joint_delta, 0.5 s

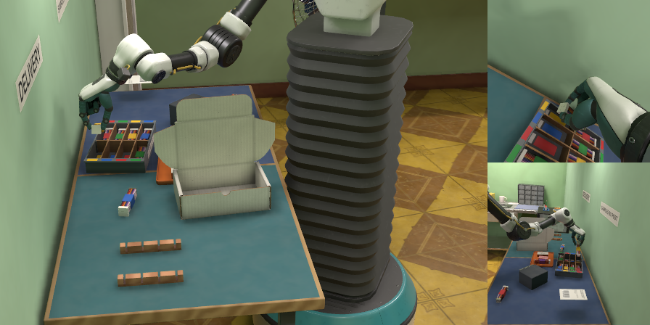R joints 29 25 69 -10 -75 56, 539 -524 130, 5 -3 -100, 46 -89 5, 9, tips 16 29 124, 15 61 125, 7 45 63, -10 43 56, -22 42 51. Torso joints 420. Base. Camera 1935 507 881, -82 -36 -46, -40 92 -1

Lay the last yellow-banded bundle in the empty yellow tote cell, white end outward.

R555480371457534558491t502520493i504480492m500500501r500499500l500500500 B500500500
